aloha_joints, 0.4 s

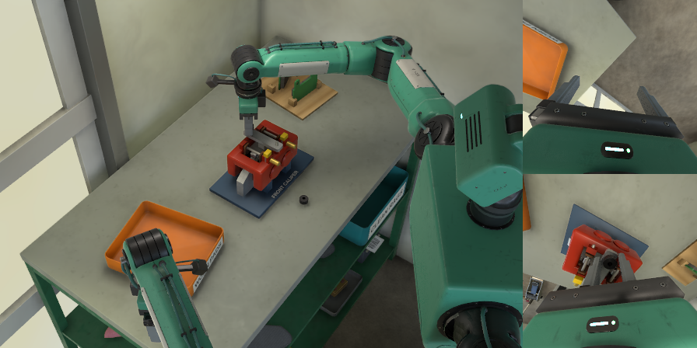R joints 40 75 -36 99 80 -97 -168, 516 -541 171, 0 0 -100, 10 -100 0, 33. L joints 81 18 -77 81 80 -98 61, 653 46 202, 0 0 -100, 0 100 0, 110. Torso joints 675. Base. Camera 403 741 1415, 4 -67 -74, -100 -6 0
[1.421, 0.320, -1.348, 1.408, 1.398, -1.718, 1.060, 1.00, 0.704, 1.312, -0.621, 1.736, 1.388, -1.696, -2.928, 0.30, 0.675, 0.000, 0.000, 0.000]

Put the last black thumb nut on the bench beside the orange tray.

[1.421, 0.320, -1.348, 1.408, 1.399, -1.718, 1.061, 1.00, 0.683, 1.304, -0.594, 1.740, 1.372, -1.705, -2.319, 0.30, 0.675, 0.000, 0.000, -0.001]
